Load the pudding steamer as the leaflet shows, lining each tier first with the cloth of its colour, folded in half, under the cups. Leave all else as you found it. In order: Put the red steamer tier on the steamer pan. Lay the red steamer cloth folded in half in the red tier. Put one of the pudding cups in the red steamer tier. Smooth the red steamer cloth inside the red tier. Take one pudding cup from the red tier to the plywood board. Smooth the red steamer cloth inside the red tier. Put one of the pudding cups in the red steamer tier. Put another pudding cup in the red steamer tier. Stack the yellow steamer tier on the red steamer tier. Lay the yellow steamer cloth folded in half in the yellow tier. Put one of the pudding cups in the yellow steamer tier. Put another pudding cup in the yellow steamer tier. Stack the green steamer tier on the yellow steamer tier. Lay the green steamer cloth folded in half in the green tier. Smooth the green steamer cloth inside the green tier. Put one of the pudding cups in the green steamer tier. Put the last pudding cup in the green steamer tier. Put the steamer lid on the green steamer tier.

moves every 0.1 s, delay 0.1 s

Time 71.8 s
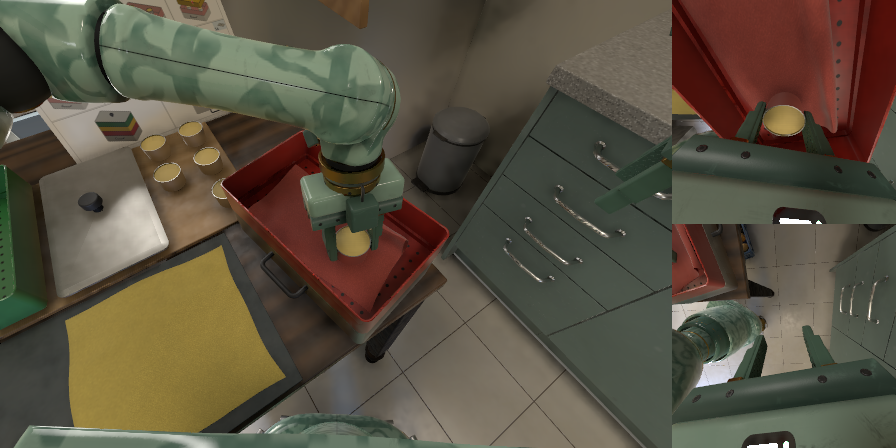C557 R580567304488598513573500569051e637530248 L508597302505598483596500530050e433531309 E502557

L500504499
L499503499
L499501500
hold
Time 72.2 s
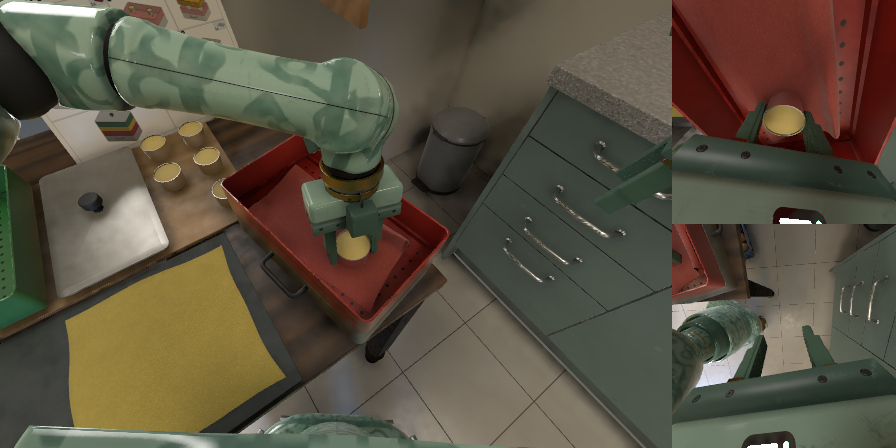C557 R580567304488598513573500569051e637530248 L508599302505598483596500530050e433532309 E502557

hold
L500500499
hold
L500500499500500500516
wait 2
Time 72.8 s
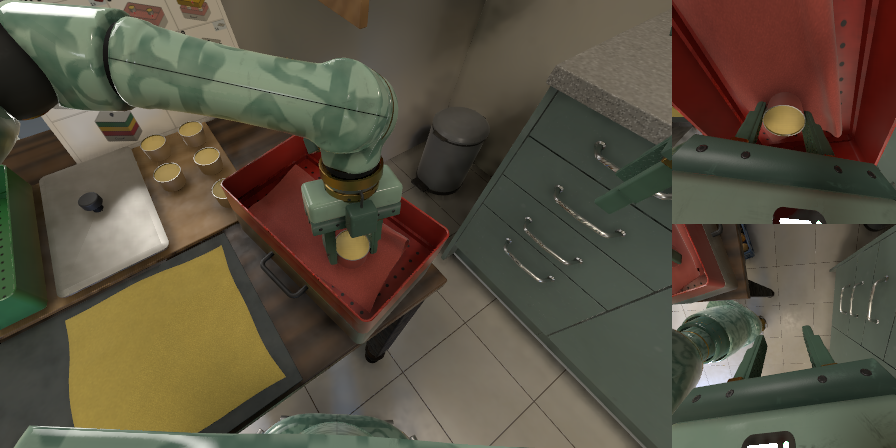C557 R580567304488598513573500569051e637530248 L508599302505598483596500530051e433532309 E502557

hold
L500498500
L500491500
L500481500
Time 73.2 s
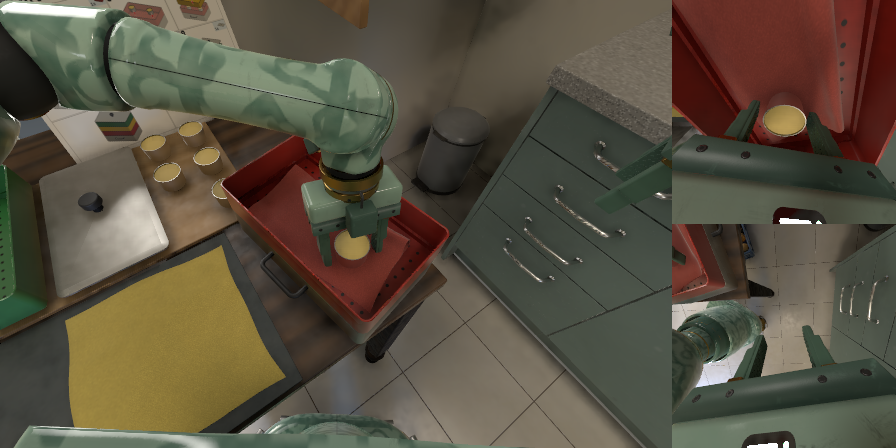C557 R580567304488598513573500569051e637530248 L508599302505598483596500530066e433532309 E502557

L499470500
L499464500e498479497
L494467503500499500500
L487474508500497500500
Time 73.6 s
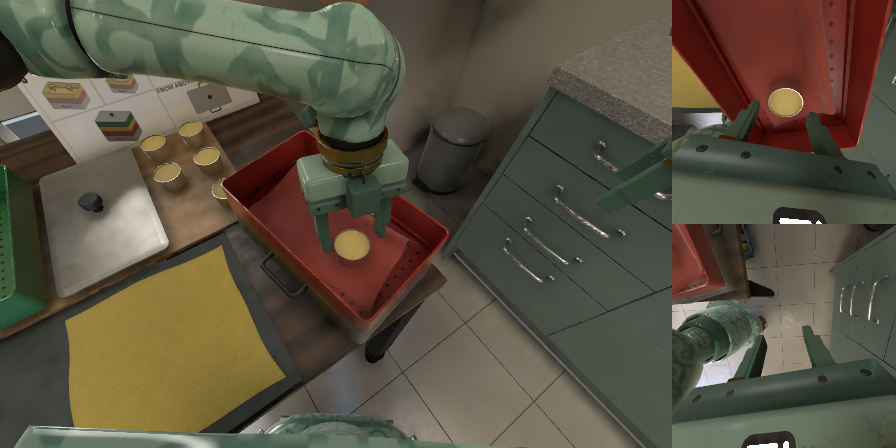C557 R580567304488598513573500569051e637530248 L508587302506598483596500530066e432524308 E502557

L478485515499495500500
L471494520499494500500
L467499522499494500500
L467500522499493500500
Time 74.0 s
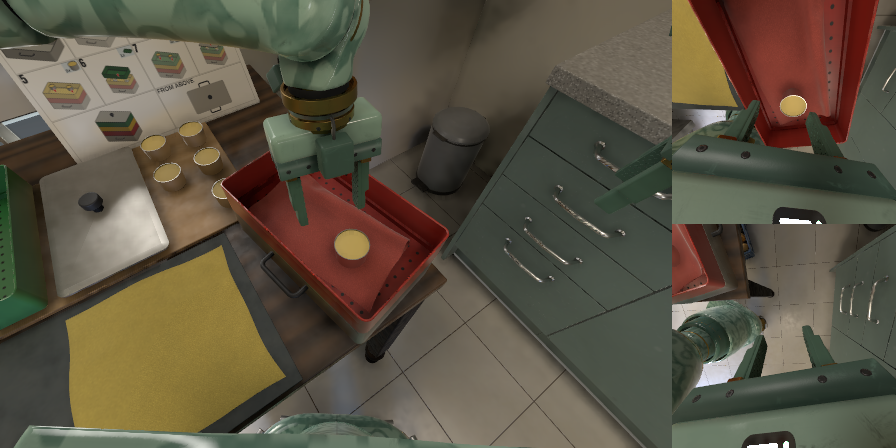C557 R580568304488598513573500569051e637530248 L499580308507598483593499536066e423520305 E502557

L467500522499493500500
L467499522499493500500
L467499522499493499500
L466500523499493499500
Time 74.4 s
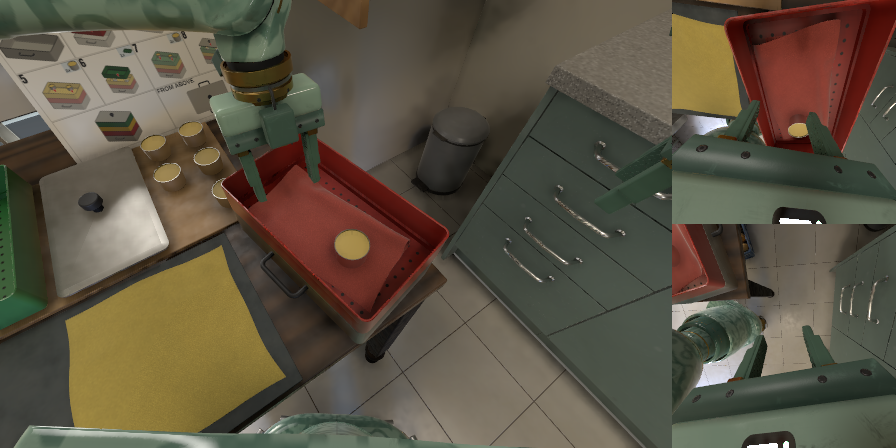C557 R580567304488598513573500569051e637530248 L484580318510598482589500546066e411522302 E502557

L466500523499493500500
L467500522499493500500
L467500522499492500500
L467500523499492500500
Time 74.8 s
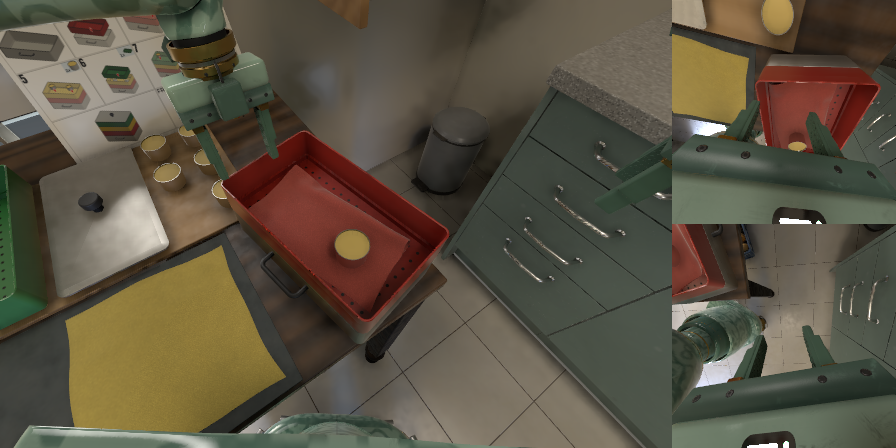C557 R580567304488598513573500569051e637530248 L469580329513597482583499555066e402523297 E502557

L468500522500493500500
L469502521500494500500
L475510516500495500500
L484519510500496500500
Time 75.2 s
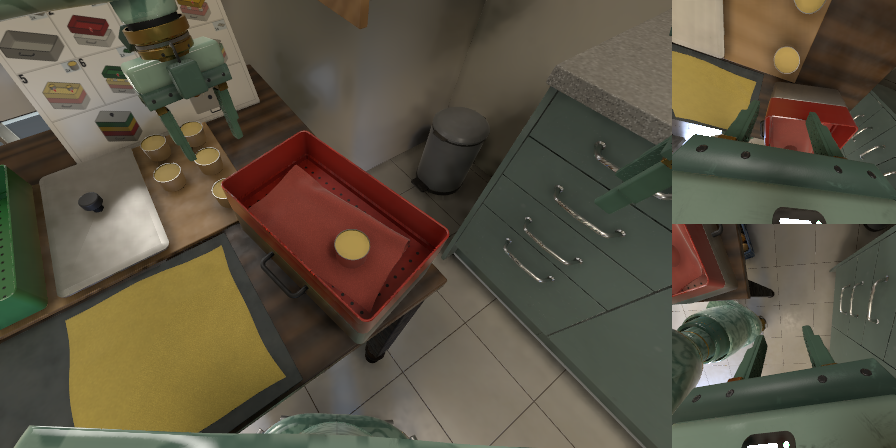C557 R580567304488598513573500569051e637530248 L454581339516597482577500564066e397525295 E502557

L493529504
L499536500
L502536498
L502531497
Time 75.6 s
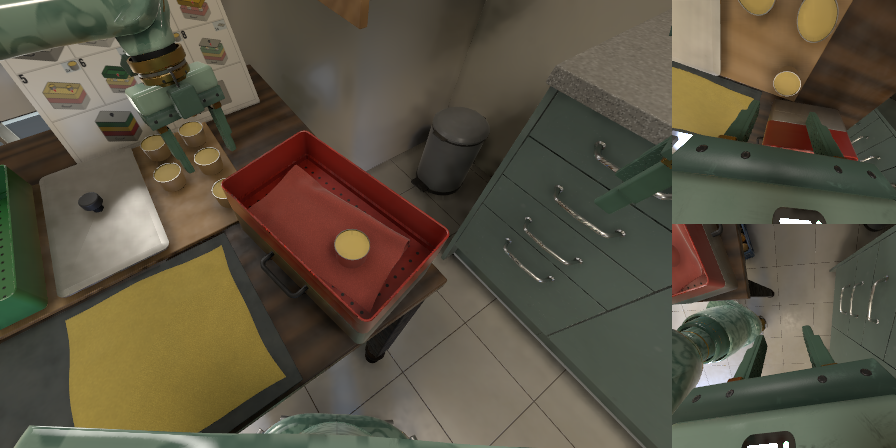C557 R580567304488598513573500569051e637530248 L450593342516597482574500567066e396532295 E502557

L502524497
L501517498
L501508499
hold
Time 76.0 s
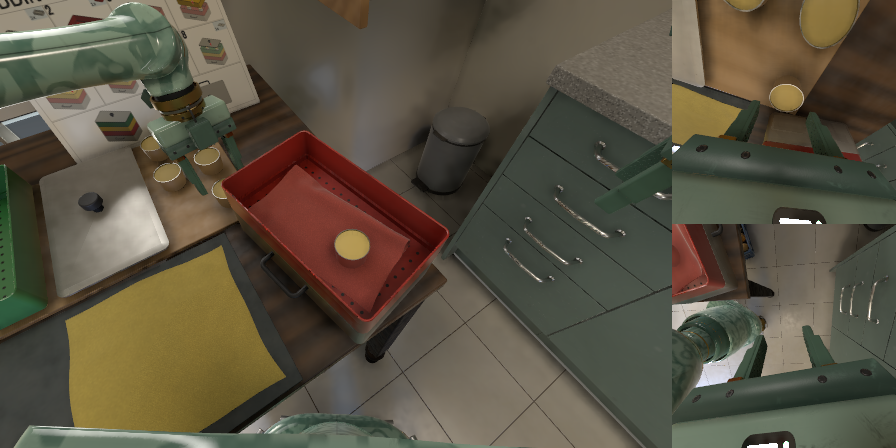C557 R580567304488598513573500569051e637530248 L451604341516597482574500567066e396538295 E502557

hold
hold
L500492500500500500495
L501484499500500500483
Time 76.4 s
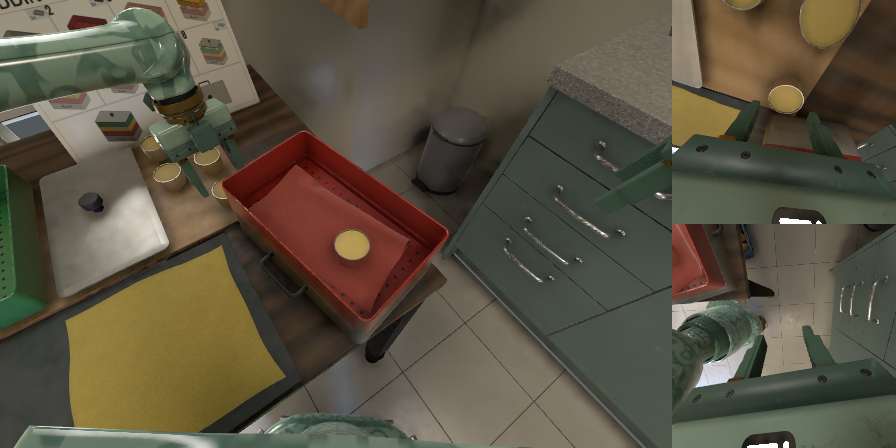C557 R580567304488598513573500569051e637530248 L451605341516597482574500567066e396538295 E502557

L503475498
L503468498500500500488
L503465498
L505466498500500500492
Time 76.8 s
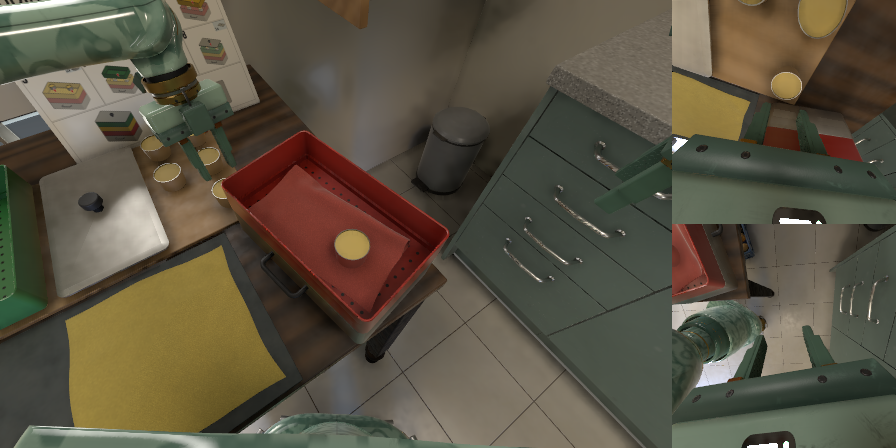C557 R580567304488598513573500569051e637530248 L452595340516597483574499567037e396533295 E502557

L510472498500500501500
L515479497501500502495
L523489496503500503500
L529496495505500505496
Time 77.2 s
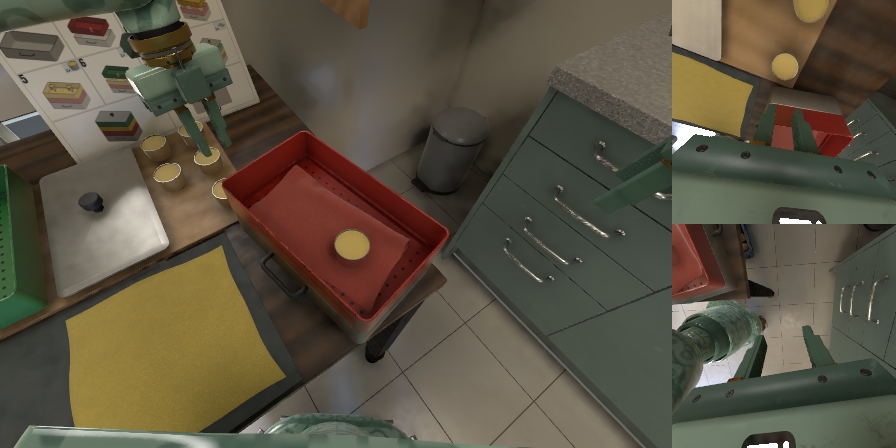C557 R580568304488598513573500569051e637530248 L456582340515598484574500567024e398526295 E502557

L532499494506500505500
L533500494506500505496
L533500494505500505500e525495511
L532500495505500504496e525496510
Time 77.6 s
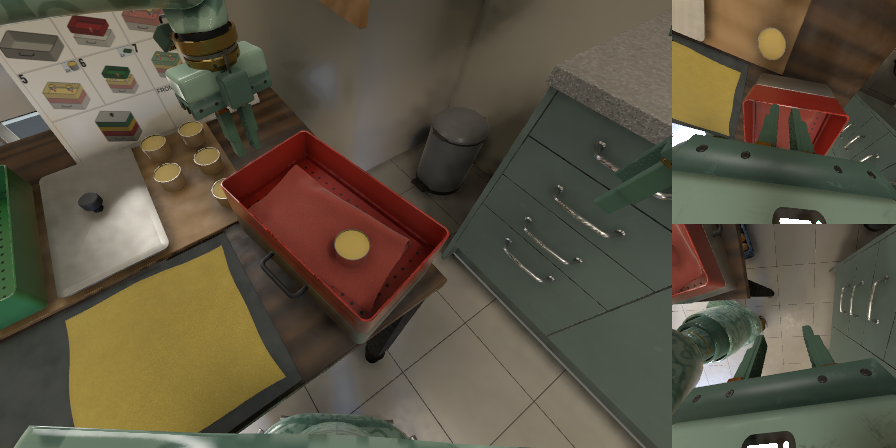C557 R580567304488598513573500569051e637530248 L470582337507599492574500567016e407522300 E502557

L529502496505500504500e524498509
L525507496505500503500e523499508
L516517497503500502500
L507525498
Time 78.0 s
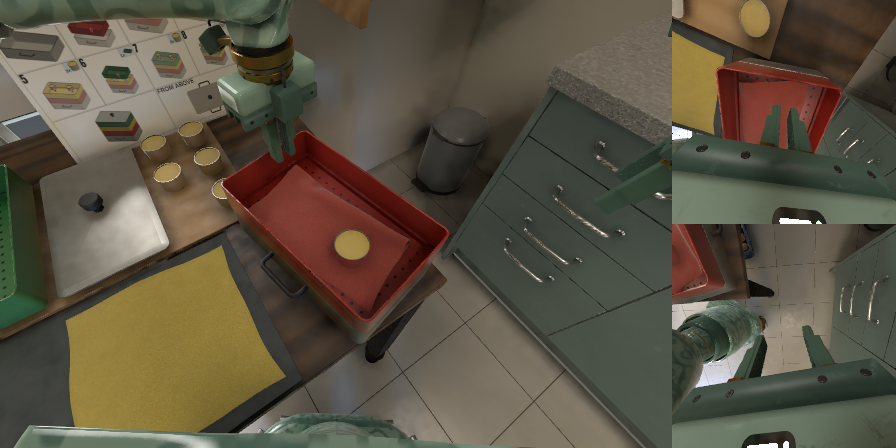C557 R580568305488598513573500569051e636530248 L483583335501600499574500567012e417521304 E502557

L502528499
L500526499
L499521499
L499515499
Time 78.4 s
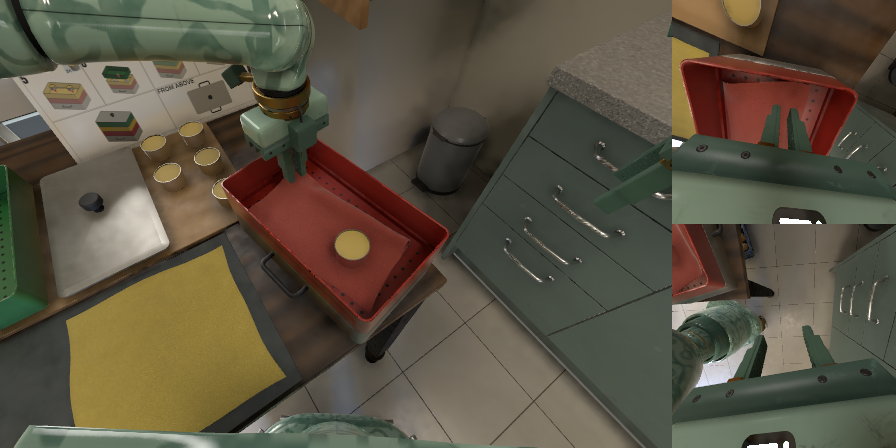C557 R580568305488598513573500569051e637530248 L485595335500600499574500567012e420527306 E502557

L500510500501500500500
L500508500
L500506500
L500506499
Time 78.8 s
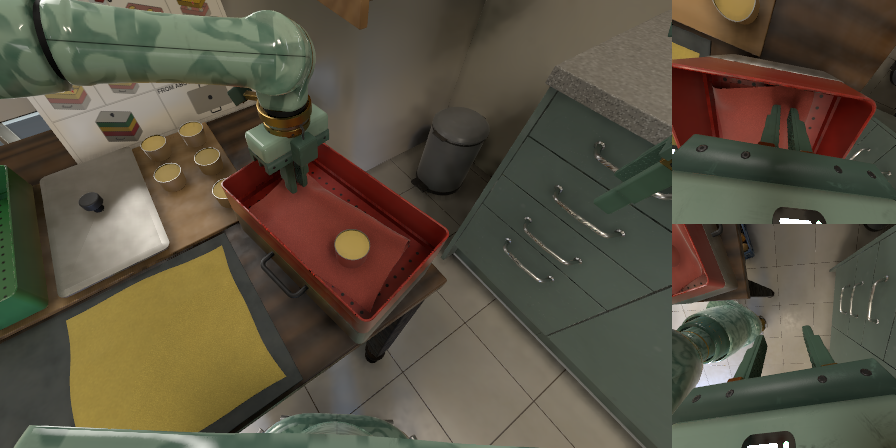C557 R580568305488598513573500569051e637530248 L485601335500600500574500567012e420531306 E502557

hold
hold
hold
L500500500
L501500501
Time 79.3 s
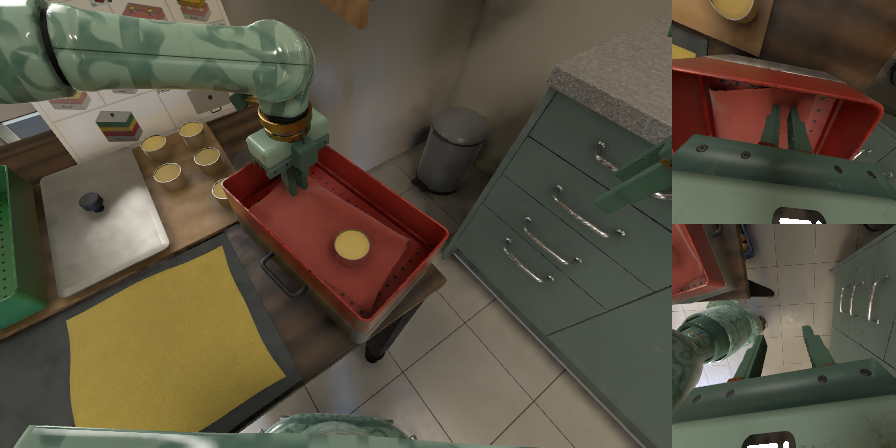C557 R580568305488598513573500569051e637530248 L485602335500600500574500567012e420532306 E502557

L503500502
L504500503
L504500504
L503500504
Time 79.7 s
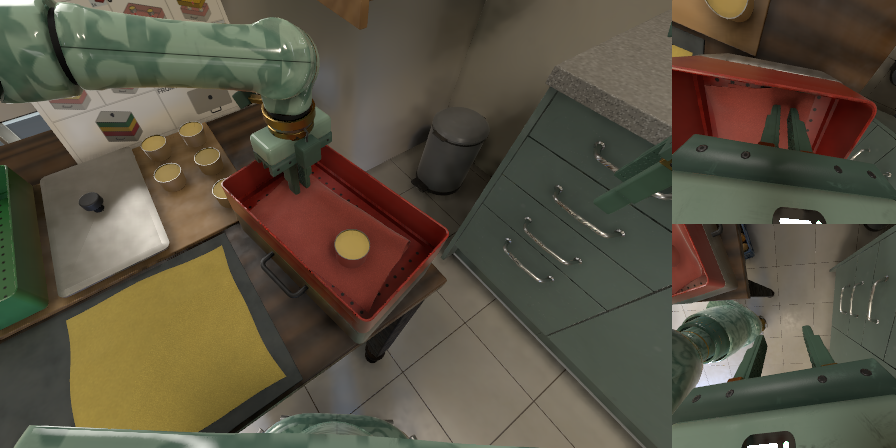C557 R580568305488598513573500569051e637530248 L486602336500600500574500567012e421532307 E502557

L503500503
L503500503
L503500503
L503500503
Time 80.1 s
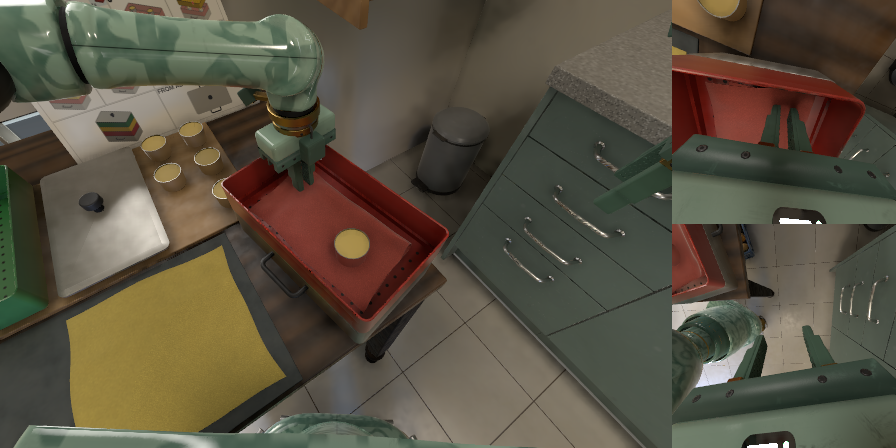C557 R580568305488598513573500569051e637530248 L488602338500600500574500567012e423532307 E502557

L502500502
L501499501500500500503
L501493500500500500503
L500484500
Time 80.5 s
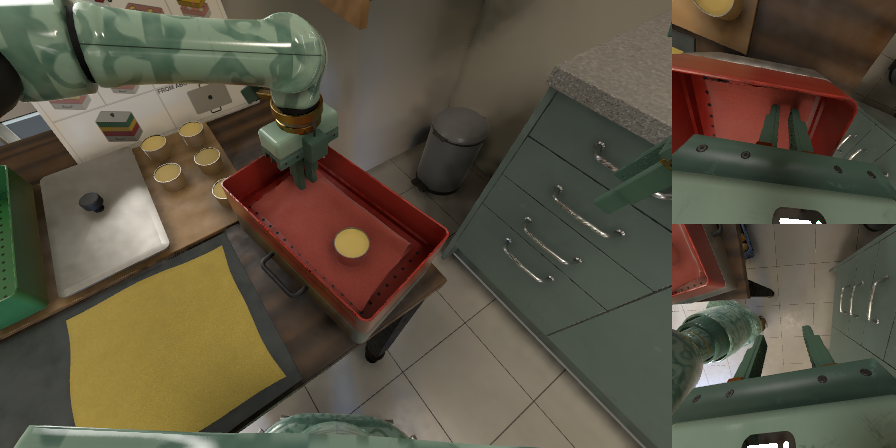C557 R580568305488598513573500569051e637530248 L489602339500600500574500567015e424532307 E502557

L500473500
L500466500500500500505
L498466500
L494469500499500499510
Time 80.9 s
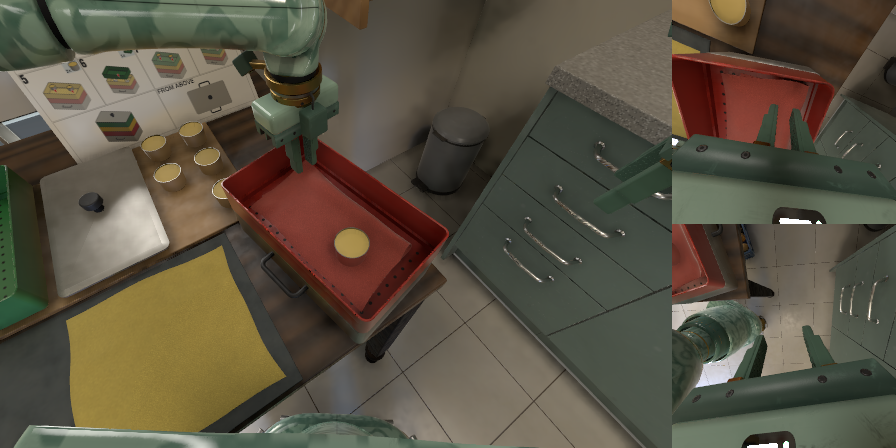C557 R580568305488598513573500569051e637530248 L489590339500600500574500567020e424526307 E502557

L485478500498500498500
L476488501496500497510
L469494503495500496500
L466497503495500496509
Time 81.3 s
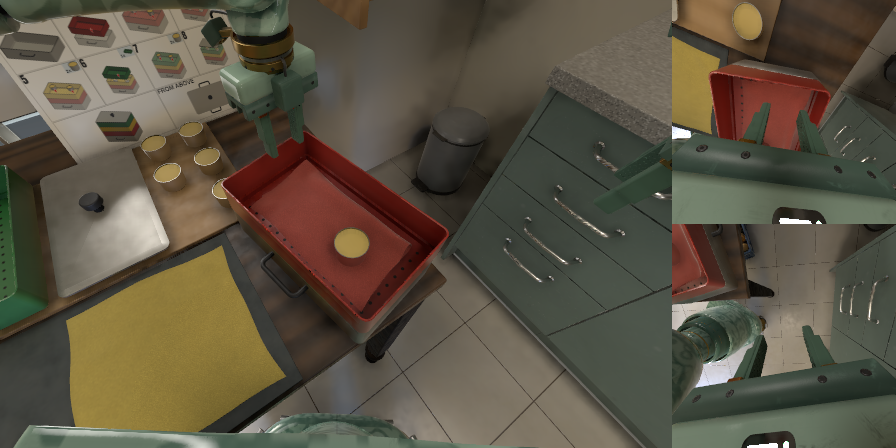C557 R580568305488598513573500569051e637530248 L481581340504600496574500567038e418521304 E502557

L465499502495500496500
L465499502496500496509
L465498503496500496500
L466498503495500496509
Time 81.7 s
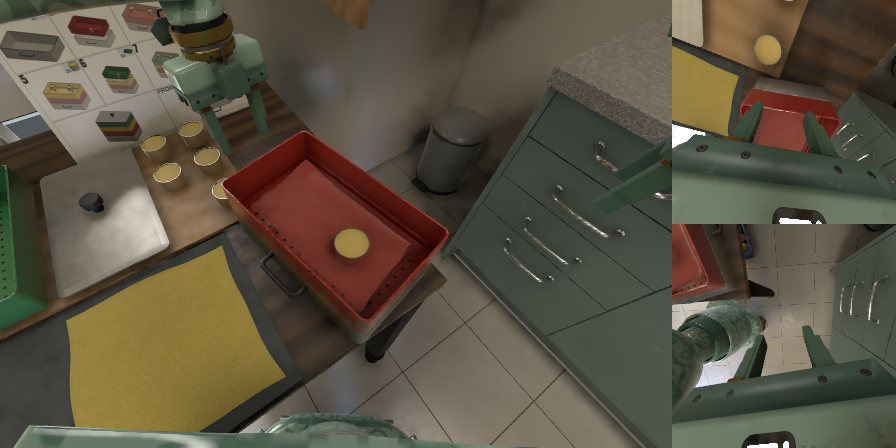C557 R580568305488598513573500569051e637530248 L465581341510599490574499567056e405523299 E502557

L468501502495500497500
L471505502496500497500
L480514500497500498500
L490523499498500499500
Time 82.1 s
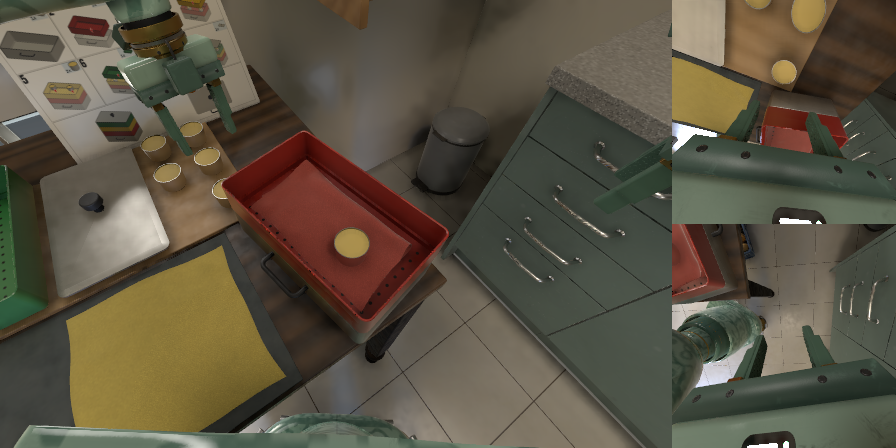C557 R580568305488598513573500569051e637530248 L451582342516597483574499567065e397526295 E502557

L498530498
L501534498
L502532497
L502527497
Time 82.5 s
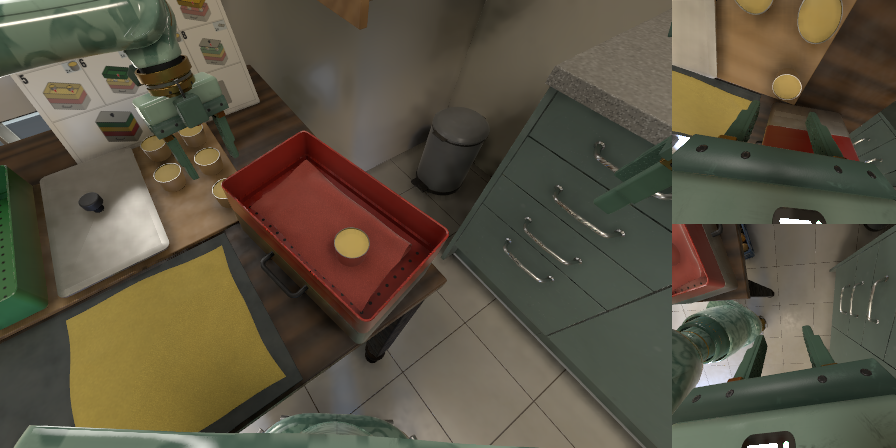C557 R580568305488598513573500569051e637530248 L450596342516597482574500567065e396533295 E502557

L501521498
L501515499
L501507499
hold
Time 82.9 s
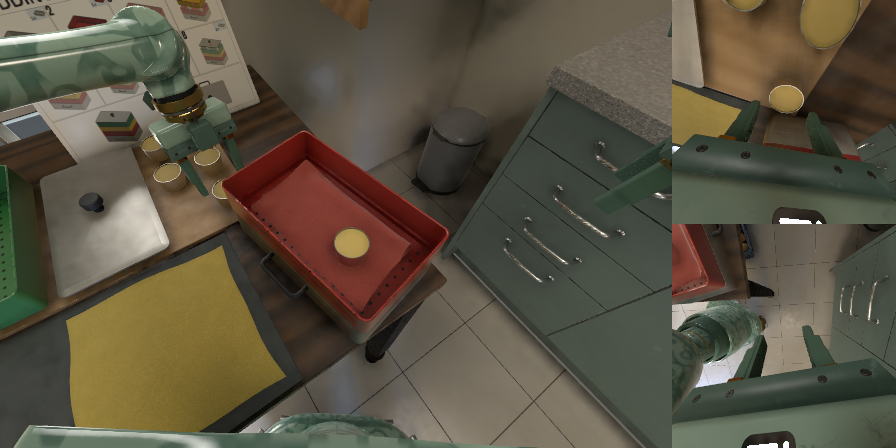C557 R580568305488598513573500569051e637530248 L451605341516597482574500567065e396539295 E502557

hold
hold
L499491500
L498481501
L498469502
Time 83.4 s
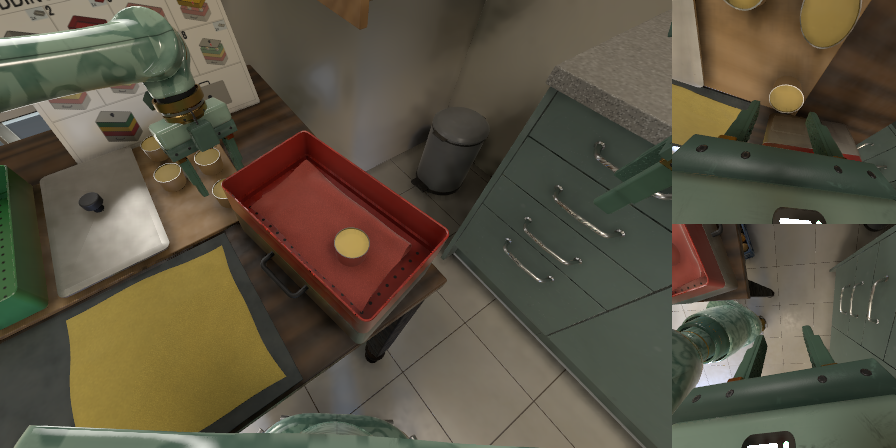C557 R580568305488598513573500569051e637530248 L451604341516597482574500567065e396538295 E502557

L498462502
L499461501
L502464499500501500500
L511473493500503500500
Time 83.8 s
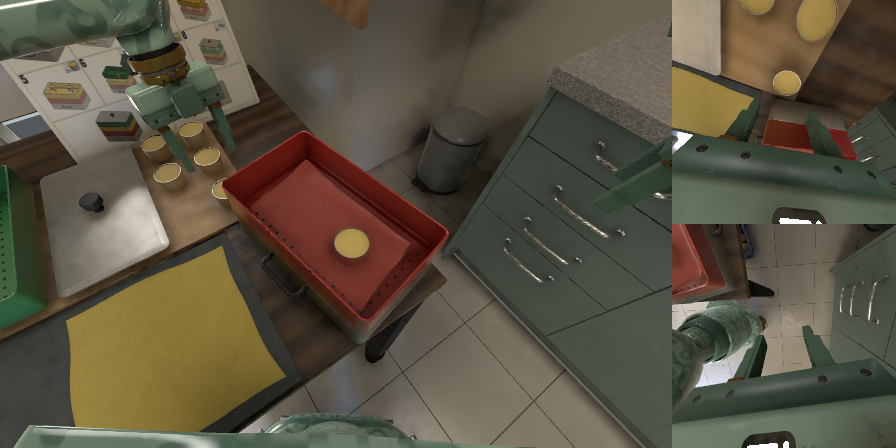C557 R580568305488598513573500569051e637530248 L450588342516597482574500567065e396530295 E502557

L521483486500505501500
L528492480501506501500
L532498477501507500500
L533500476501507500500
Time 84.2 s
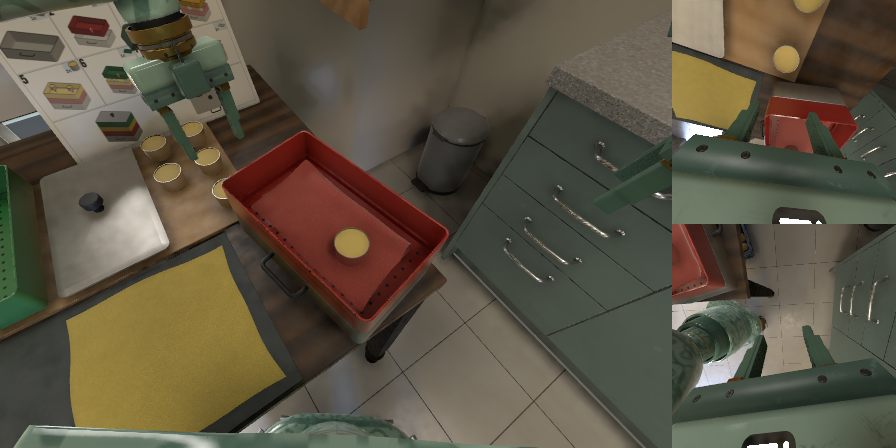C557 R580568305488598513573500569051e637530248 L458580336514597482579500562065e398525295 E502557

L533500477501507501500
L534499477500507501500
L534499476500507500500
L533500476501507500500
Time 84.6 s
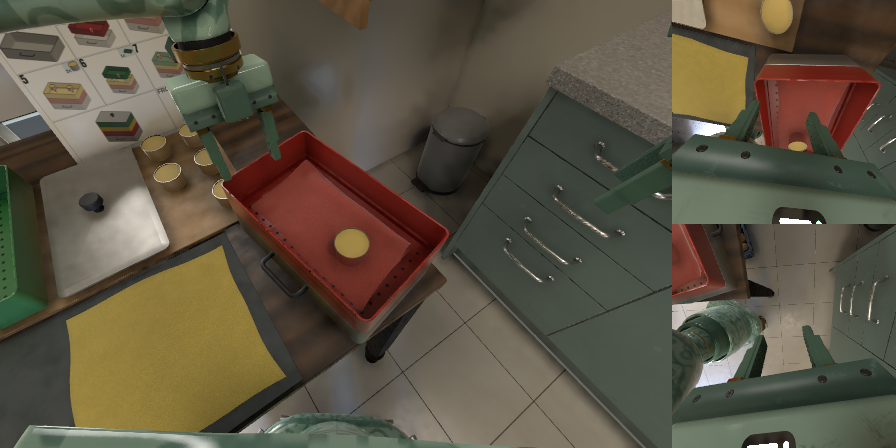C557 R580568305488598513573500569051e637530248 L473580326511598482585500553065e405523299 E502557

L533500476501507500500e522501510
L534499477501507500500
L534499477501508500500
L533499477501508500500
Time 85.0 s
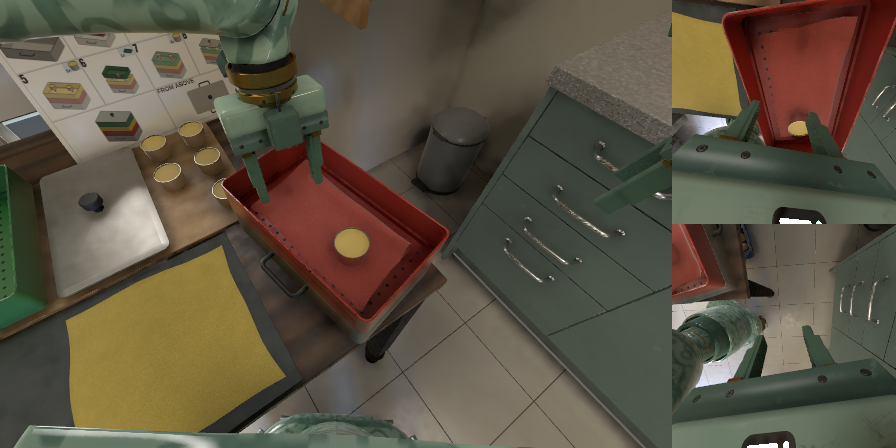C557 R580568305488598513573500569051e637530248 L489580316508598483590500543065e415522303 E502557

L532500477501507500500
L530504479501506500500
L525510483501505500500
L516517488500504500500
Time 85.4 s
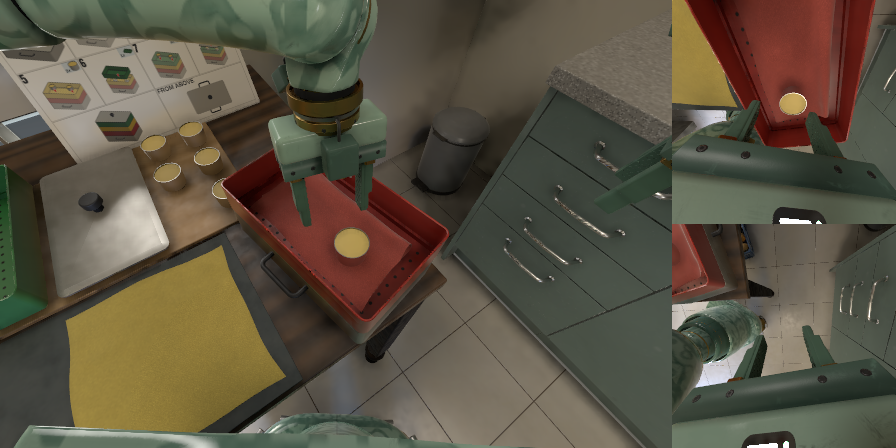C557 R580568305488598513573500569051e636530248 L503581306506598484594500533065e428521306 E502557

L508522494
L502521498
L500517499
L500516499
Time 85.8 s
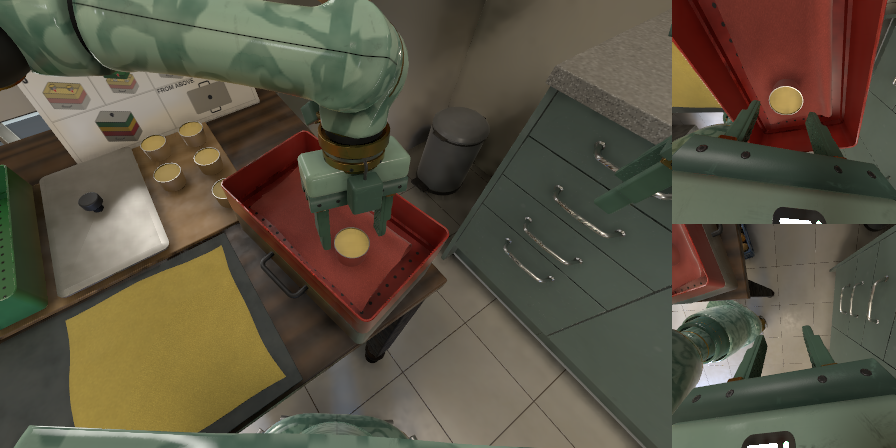C557 R580568305488598513573500569051e637530248 L508590302505598483596500529065e433526308 E502557

L500516500
L500516500
L500515499e499515501
L500509499
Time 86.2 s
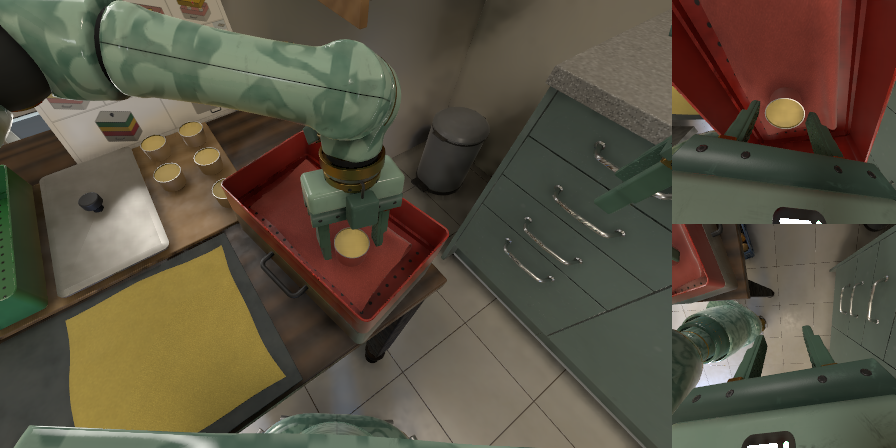C557 R580568305488598513573500569051e637530248 L508597303505598483596500529065e433531309 E502557

hold
hold
L499500499500500500488
hold
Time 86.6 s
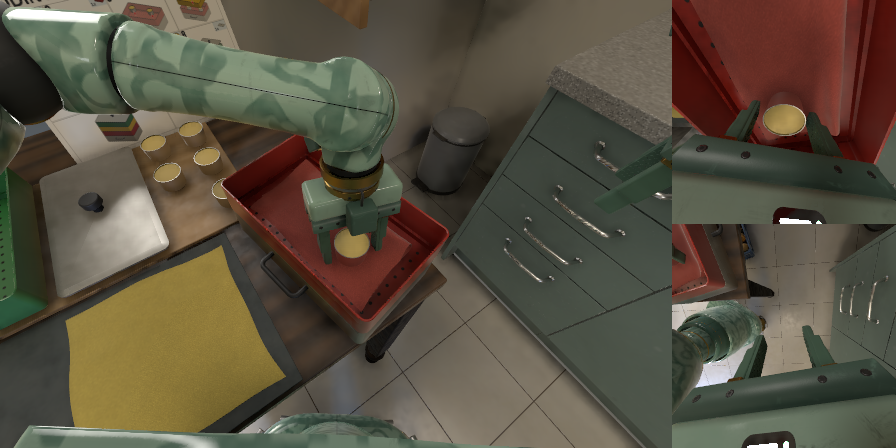C557 R580568305488598513573500569051e637530248 L508599302505598483596500529065e433534309 E502557

L500499500
hold
hold
L500500499500500500488
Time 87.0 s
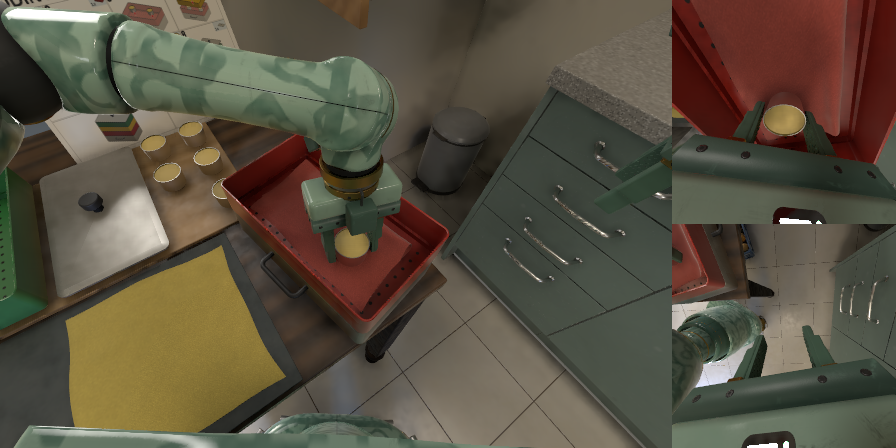C557 R580568305488598513573500569051e637530248 L508599303505598483596500530053e433533309 E502557

hold
hold
hold
L500492500
L500483500
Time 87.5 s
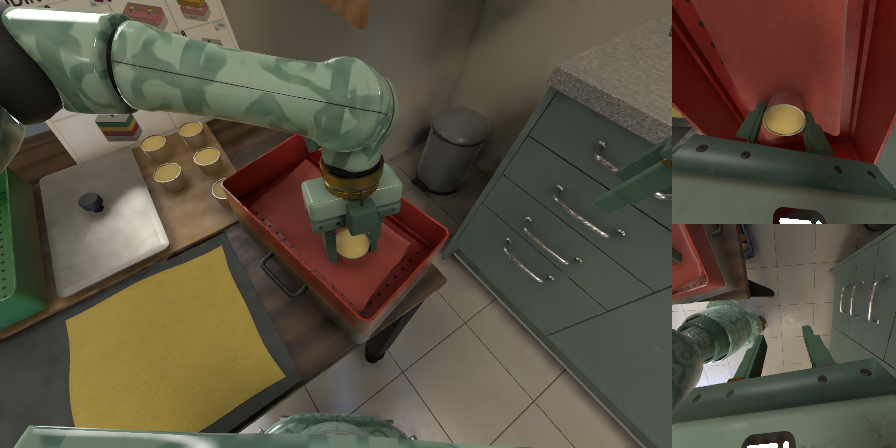C557 R580568305488598513573500569051e637530248 L508599302505598483596500530050e433533309 E502557

L499473500
L499465500
L499464500
L496467501
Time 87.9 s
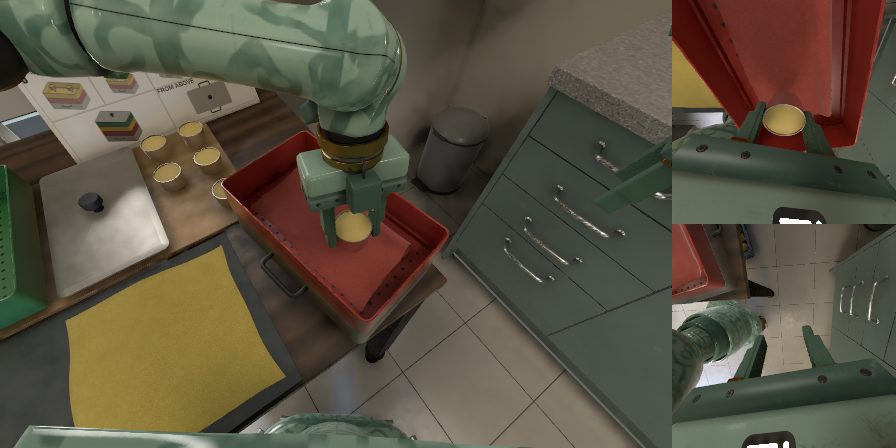C557 R580568305488598513573500569051e637530248 L508586303505598483596500529050e433525308 E502557

L489475504500499500500
L481483507500498500500
L473491509500497500500
L468497511500497500500
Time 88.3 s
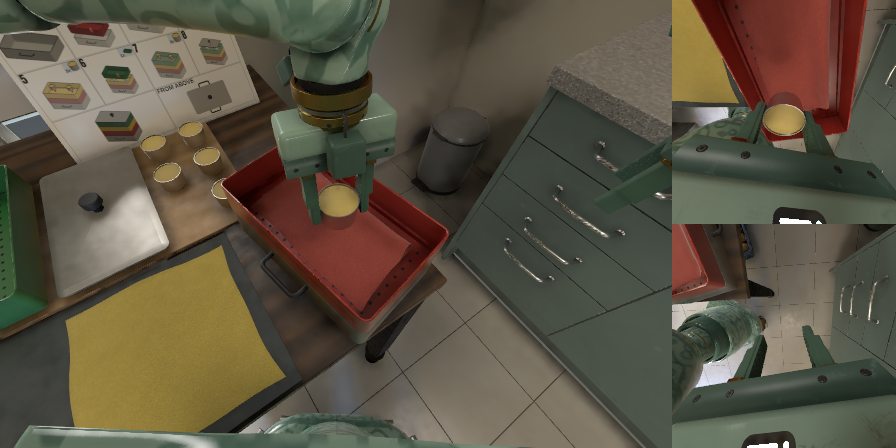C557 R580568305488598513573500569051e637530248 L502577305506598484595500532050e428518306 E502557

L466499512500497500500e470506493
L466499513500497501500
L466500513500497501500
L466500512500496500500
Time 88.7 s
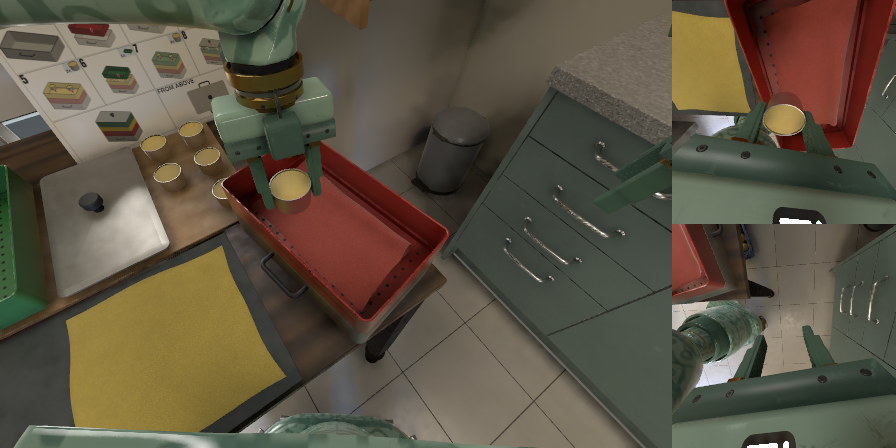C557 R580568305488598513573500569051e637530248 L487576311507598484593500536050e414519302 E502557

L465500512500496500500
L465500512500497501500
L466499512500497501500
L466499512500496500500
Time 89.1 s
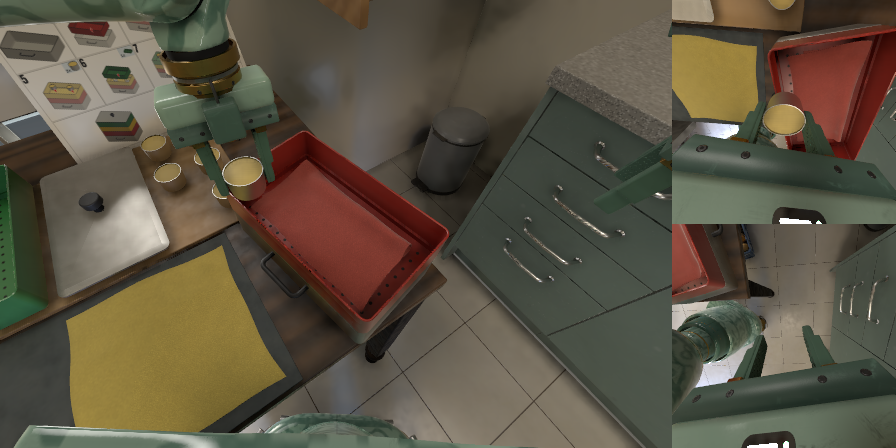C557 R580568305488598513573500569051e637530248 L471577317507599484591500541050e401521297 E502557

L466499513500496500500
L466500513500497501500
L466500513500497501500
L466499513500497500500
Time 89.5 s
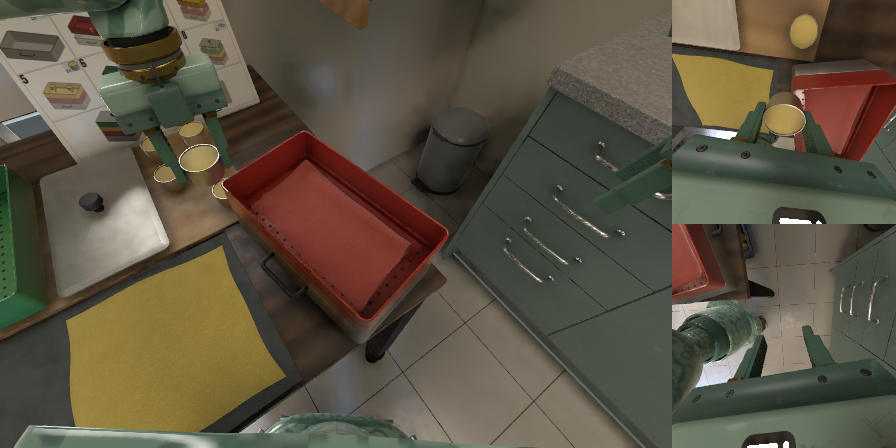C557 R580568305488598513573500569051e637530248 L456577322508598485589500546050e392522290 E502557

L466499512500497500500
L467500512500496500500
L469502511500496501500
L473506510500497501500
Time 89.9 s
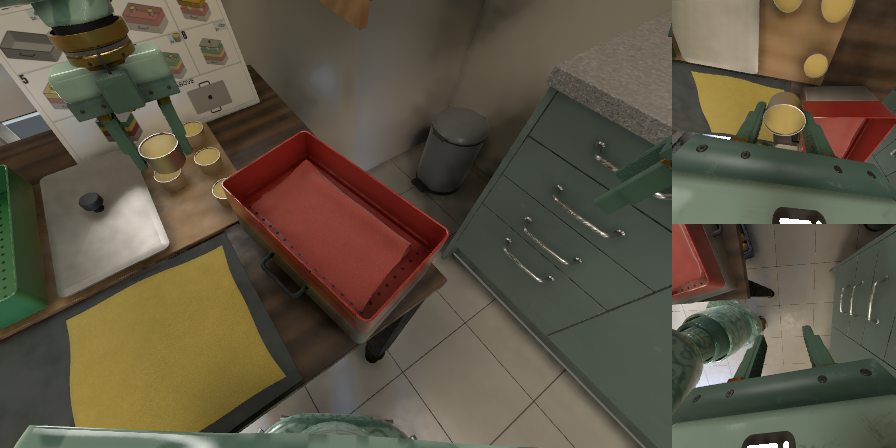C557 R580568305488598513573500569051e637530248 L440577328510598485586500551050e385524285 E502557

L481515507
L489524503501499500500
L495530501
L500534499
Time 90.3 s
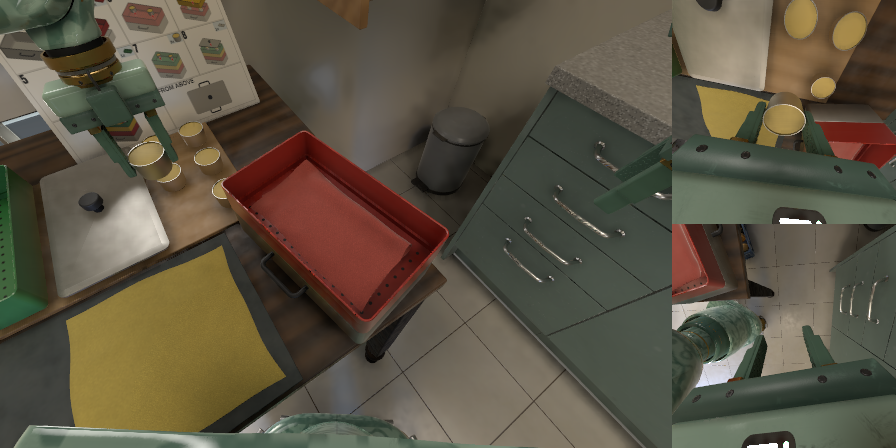C557 R580568305488598513573500569051e637530248 L433585331509598485585500553050e382528282 E502557

L502536498500500500500
L501535498
L501531498
L501527498
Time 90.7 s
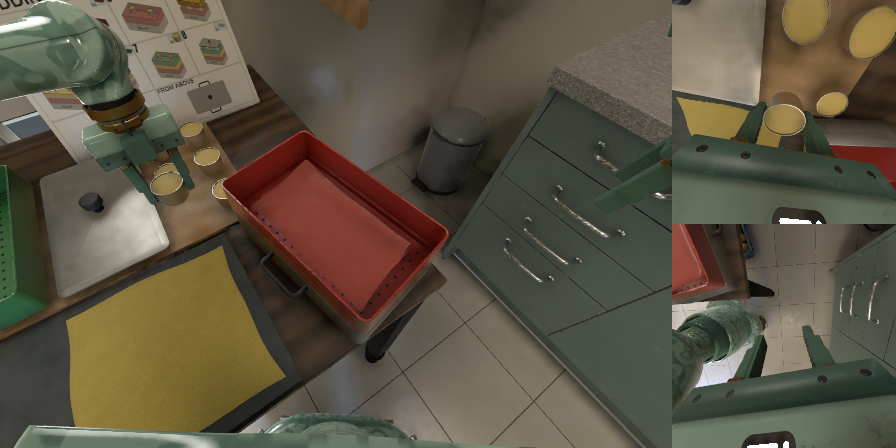C557 R580568305488598513573500569051e637530248 L433601330509598485585500553050e382536283 E502557

L501521499
L500516499
L500512499
L500510500
